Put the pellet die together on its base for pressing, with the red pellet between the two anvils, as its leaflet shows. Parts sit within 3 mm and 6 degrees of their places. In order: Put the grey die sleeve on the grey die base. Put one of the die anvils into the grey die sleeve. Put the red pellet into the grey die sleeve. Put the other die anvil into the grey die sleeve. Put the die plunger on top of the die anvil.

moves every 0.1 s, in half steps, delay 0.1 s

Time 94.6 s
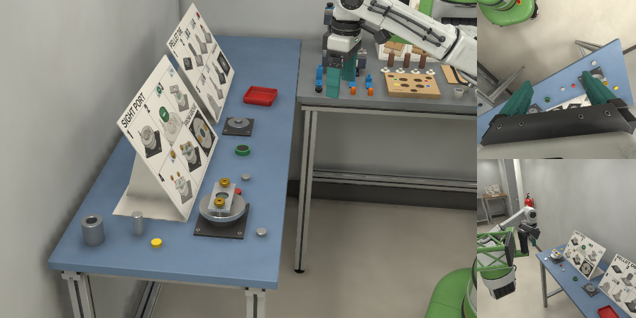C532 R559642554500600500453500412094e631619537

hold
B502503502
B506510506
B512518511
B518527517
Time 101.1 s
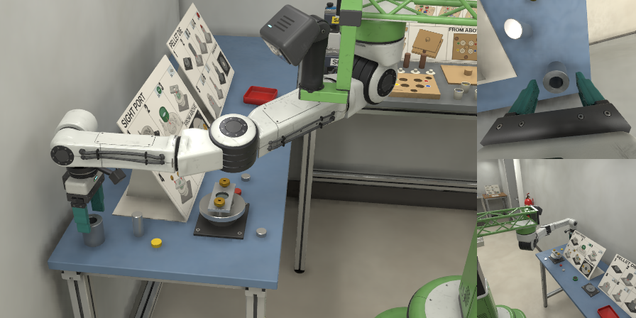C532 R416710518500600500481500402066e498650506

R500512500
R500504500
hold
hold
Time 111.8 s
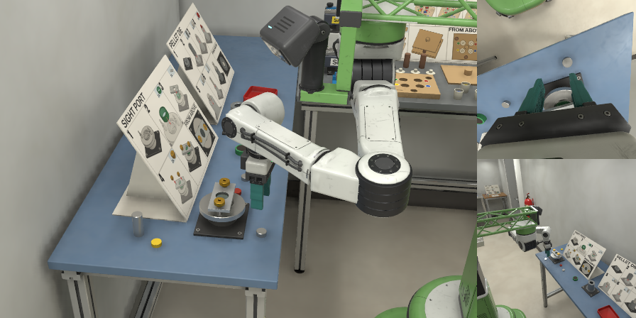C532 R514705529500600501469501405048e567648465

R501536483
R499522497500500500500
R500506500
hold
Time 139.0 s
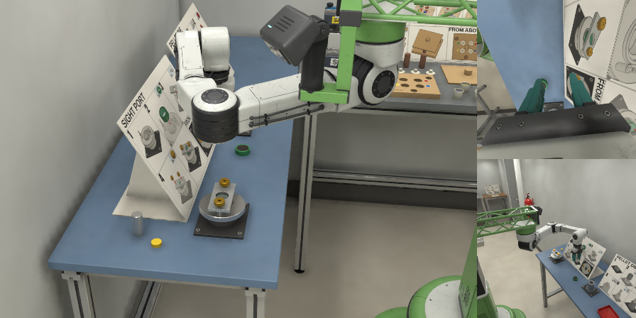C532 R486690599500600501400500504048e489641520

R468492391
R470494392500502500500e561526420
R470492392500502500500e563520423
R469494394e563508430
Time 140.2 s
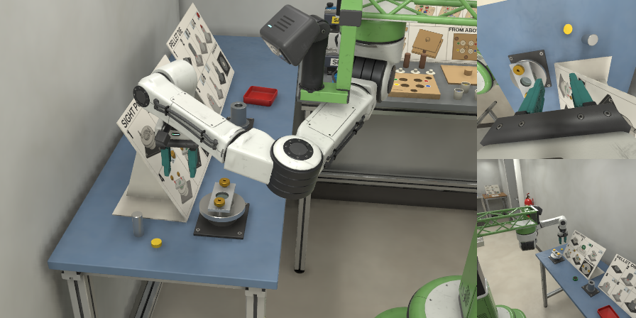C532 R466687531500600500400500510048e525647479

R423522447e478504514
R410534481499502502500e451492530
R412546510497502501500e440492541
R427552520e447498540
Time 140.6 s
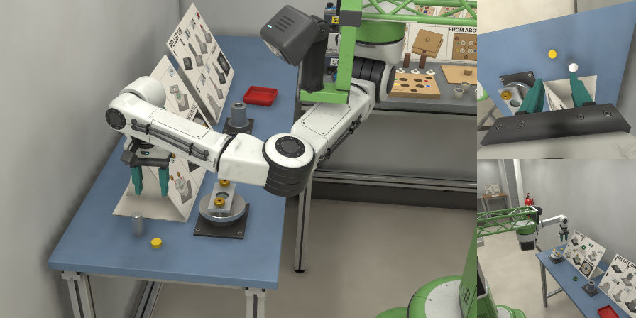C532 R449692521501600501401500512048e522647481

R454548519499502502500e468508527
R481538509
R496522505
hold
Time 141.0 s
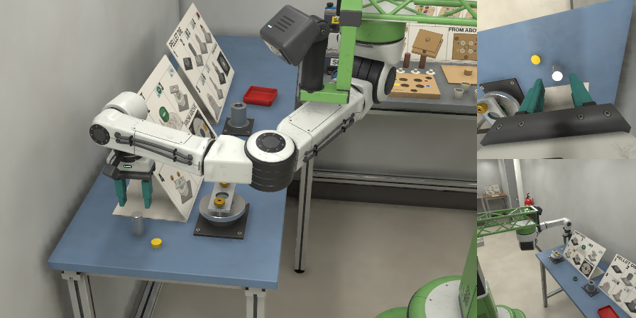C532 R441701523500600500401500513048e515648486

hold
hold
R499516502500500500490
R499532502
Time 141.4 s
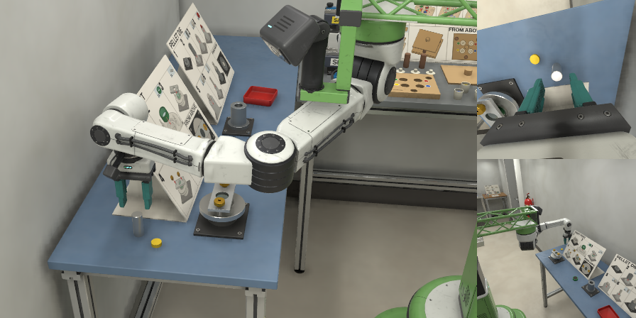C532 R441702524500600500401500513048e515649486

R499544502
R500546500
R500540500
R500526500
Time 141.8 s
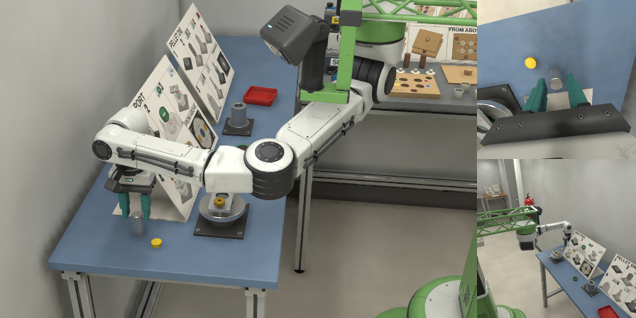C532 R441711524500600500401500513038e515654487

hold
hold
hold
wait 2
R500500500500500500461
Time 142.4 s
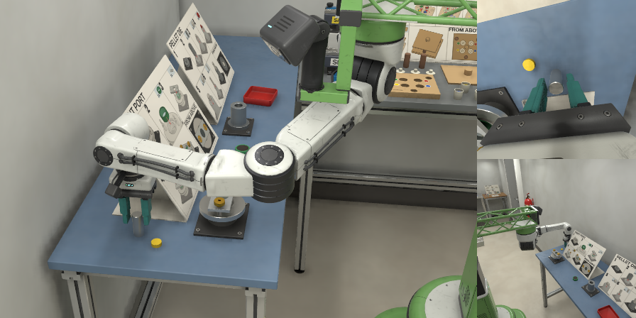C532 R441713524500600500401500513038e515656488

hold
hold
hold
hold
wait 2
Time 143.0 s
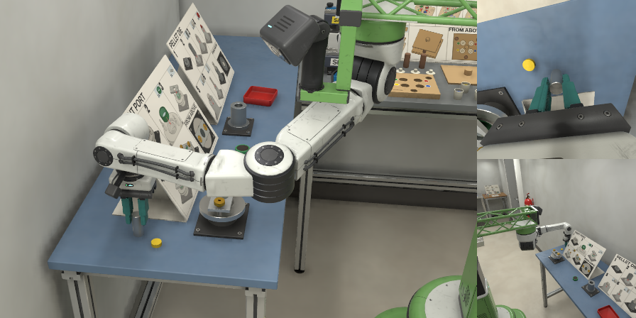C532 R441713524500600500401500513025e515656488

hold
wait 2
R503478499
R508454497e502472490
R531428490e521458472
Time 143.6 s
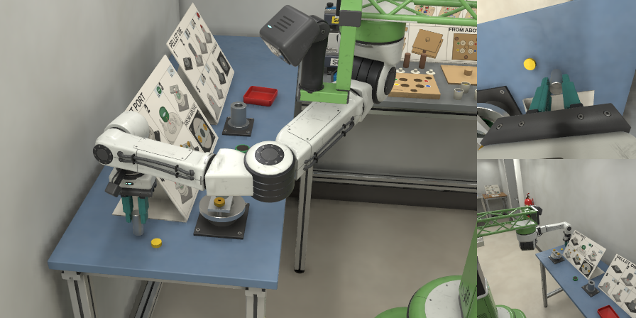C532 R441711524500600500401500513024e515655488

R556416484
R574414483
R582422493e552486462
R581438526e535492476
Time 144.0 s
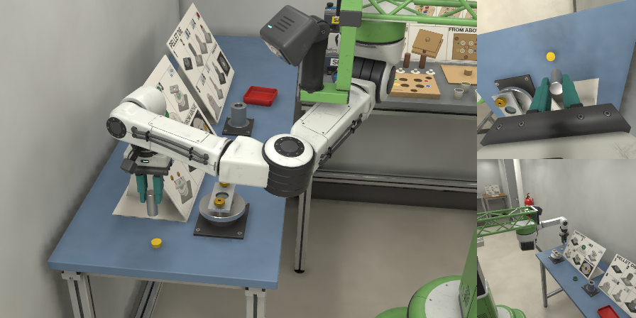C532 R453694521499600500401499513024e522647480

R574452560e511508494
R559468588e485500509
R548482603e468492518
R540492610e450492532
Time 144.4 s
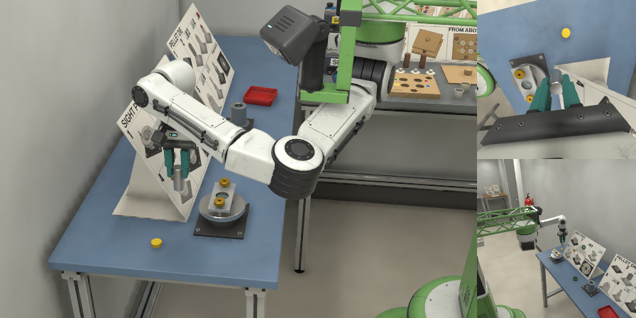C532 R467686534500600500401500513024e526647478

R535496612e444504541
R534498614e438506549
R532498613e435500556
R533498612e434500562
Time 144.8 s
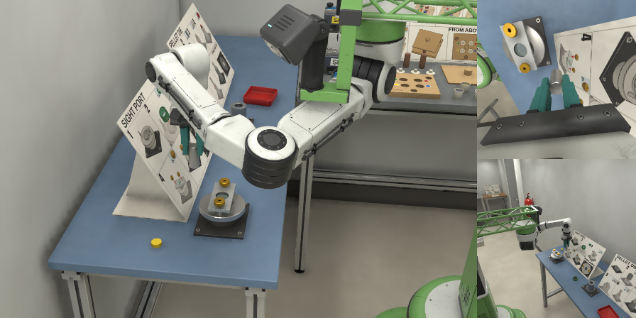C532 R474685558500600500401500513024e514646486

R533496612e433496571
R533496612e433496579
R531498611e437484581
R531496611e441456587
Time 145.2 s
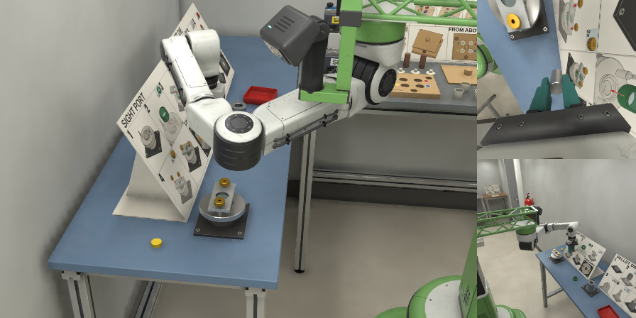C532 R481685581500600500401500513024e500646501

R534498610e445450592
R534496610e451462599
R531498611e457486605
R531496611e463488611
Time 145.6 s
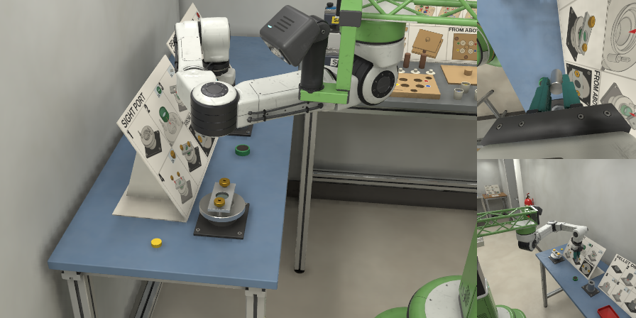C532 R487684605500600500401500513024e488638521

R533498612
R533494612
R531496611
R531498611e494492614
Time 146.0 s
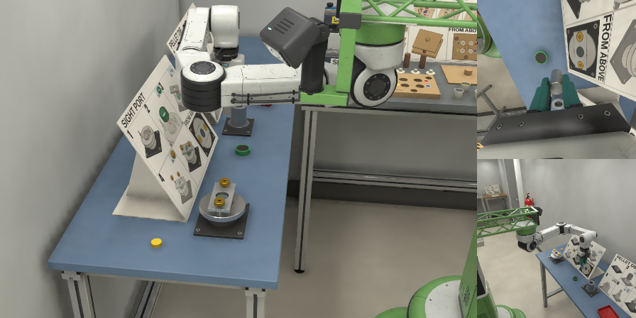C532 R494684628500600499401500513024e481636545

R532500609e502490613
R530506604e507496604
R527514591e511504591
R517520560
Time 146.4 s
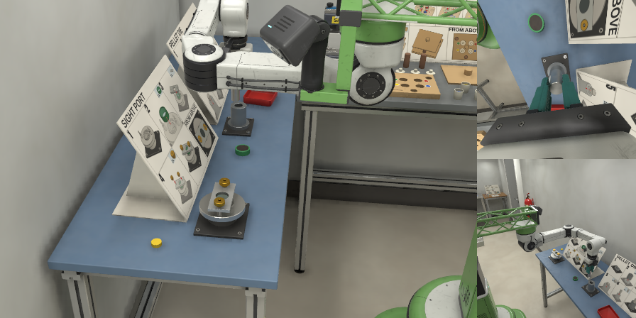C532 R500685651500600499401501513024e481635569

R508524530
R503518508
hold
hold
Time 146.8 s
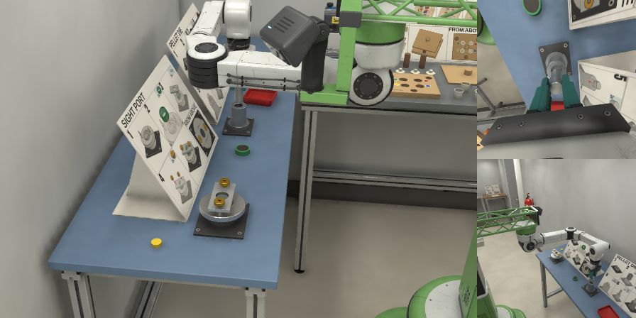C532 R502690657500600500401500513024e482637577

R498498499
R498500499
R498508499
R498518499
R500520500
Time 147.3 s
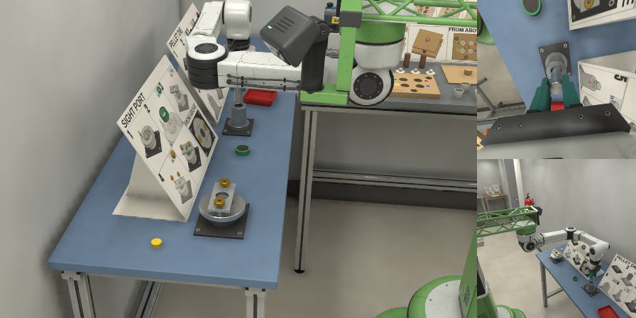C532 R501690657500600500401500513024e482638577

R500518500
R501516498
R500516500
R498516499
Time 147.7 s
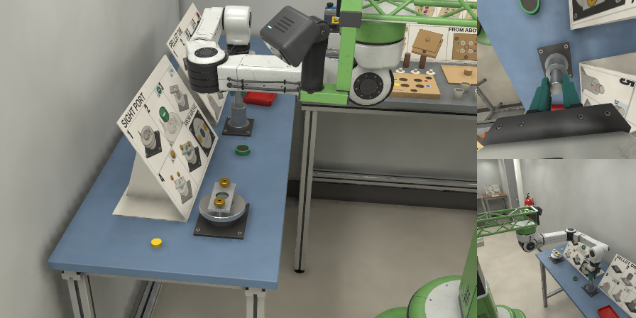C532 R502695657500600500401500513024e482641577

R500512500
hold
hold
R498500499
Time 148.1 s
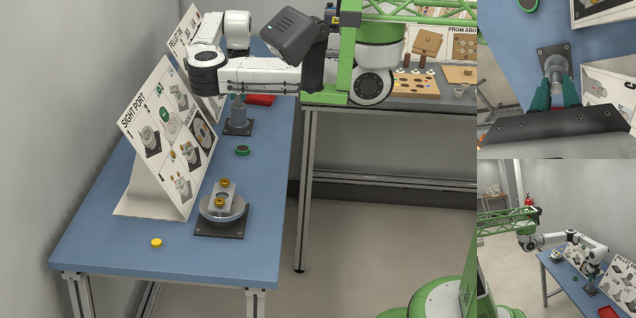C532 R501697657500600500401500513024e483642577

hold
R498502499499500502510
hold
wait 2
R500500500
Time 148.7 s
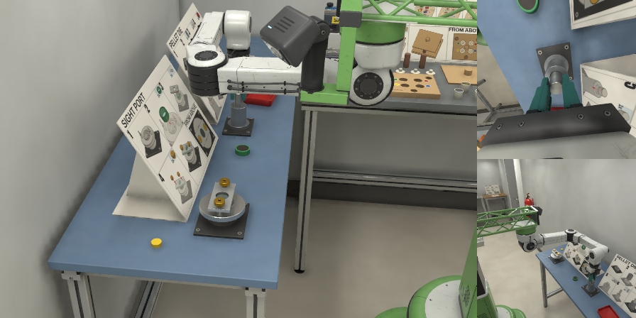C532 R501697657500600500401500513027e483642577

hold
R502494501500500500540
R501478498500500500540
R500454500500500500540e498470499
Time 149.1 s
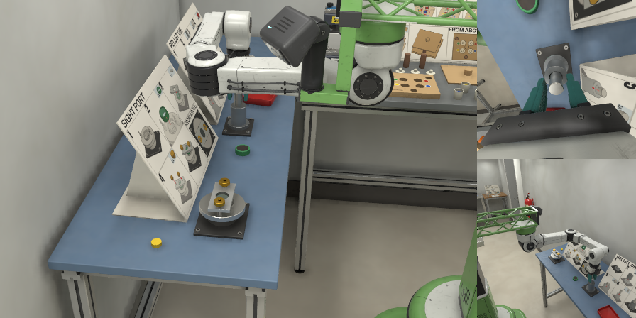C532 R501697657500600500401500513043e483642577

R500422500500500500540e497450501
R500398500500500500533e501442507
R502392501e503442508
R502400501e505442504
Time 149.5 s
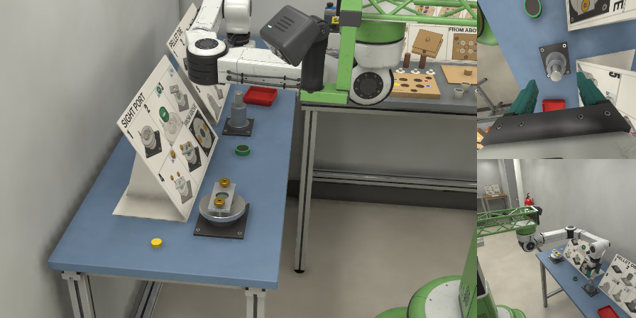C532 R501682657500600500401500513074e482633577

R501424498
R500448500e504462500
R502476501e503474499
R502492501
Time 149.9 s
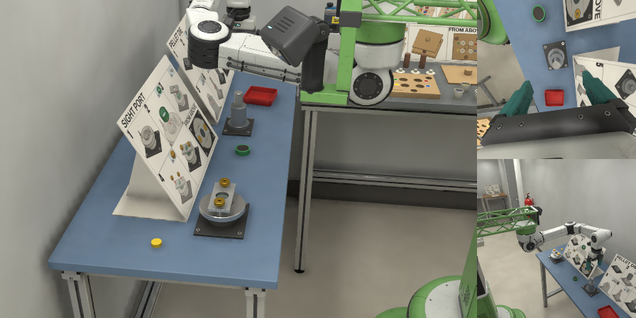C532 R501666657500600500401500513094e483623578

hold
hold
hold
hold
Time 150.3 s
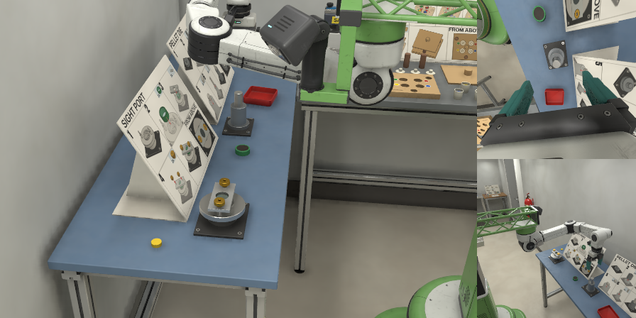C532 R502665657500600500401500513094e484622578

hold
hold
hold
hold
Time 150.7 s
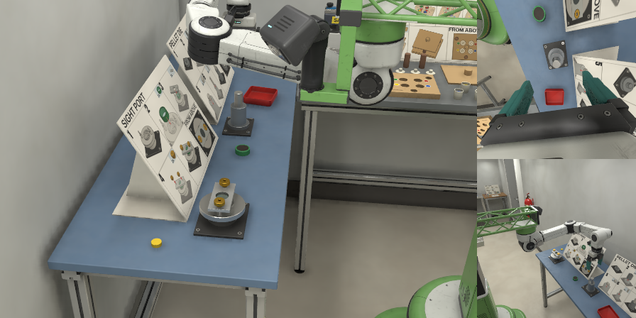C532 R501665657500600500401500513094e484622578

done
